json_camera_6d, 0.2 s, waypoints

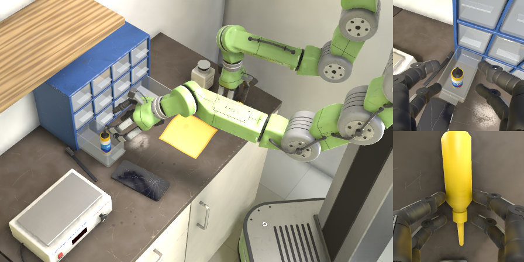R 120 -93 1891, 6 71 70, -61 58 -54, 34, tips 18 -24 146, 18 26 146, -18 26 146, -18 -26 146. L -222 -23 1627, -80 23 55, 23 -73 64, 50, tips 19 33 147, 18 -33 147, -18 -32 146, -18 33 146. Camera 1405, 7 -64 -77
{"right": {"position": [0.120, -0.093, 1.891], "rotation": [0.790, 0.396, -0.467, -0.610, 0.579, -0.542], "gripper": 0.034, "thumb": [0.018, -0.024, 0.146], "index": [0.018, 0.026, 0.146], "middle": [-0.018, 0.026, 0.146], "ring": [-0.018, -0.026, 0.146]}, "left": {"position": [-0.222, -0.023, 1.627], "rotation": [-0.553, -0.641, -0.532, 0.229, -0.731, 0.642], "gripper": 0.050, "thumb": [0.019, 0.033, 0.147], "index": [0.018, -0.033, 0.147], "middle": [-0.018, -0.032, 0.146], "ring": [-0.018, 0.033, 0.146]}}

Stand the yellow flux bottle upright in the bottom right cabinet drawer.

{"right": {"position": [0.120, -0.093, 1.891], "rotation": [0.790, 0.396, -0.467, -0.610, 0.578, -0.541], "gripper": 0.033, "thumb": [0.018, -0.025, 0.146], "index": [0.018, 0.027, 0.146], "middle": [-0.018, 0.022, 0.146], "ring": [-0.018, -0.022, 0.146]}, "left": {"position": [-0.222, -0.023, 1.627], "rotation": [-0.553, -0.641, -0.532, 0.229, -0.732, 0.642], "gripper": 0.051, "thumb": [0.019, 0.033, 0.147], "index": [0.018, -0.033, 0.146], "middle": [-0.018, -0.033, 0.146], "ring": [-0.018, 0.032, 0.147]}}
